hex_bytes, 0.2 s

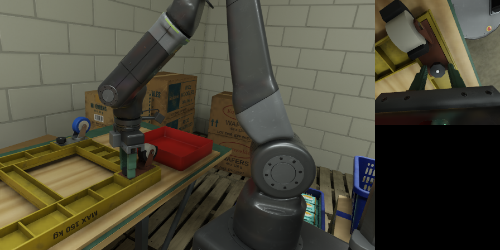R -138 335 613, 0 100 0, 56 0 -83, 42. Base. Camera 413, 3 30 95, 100 -8 0

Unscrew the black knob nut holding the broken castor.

7FC807807800800800FB4800800800
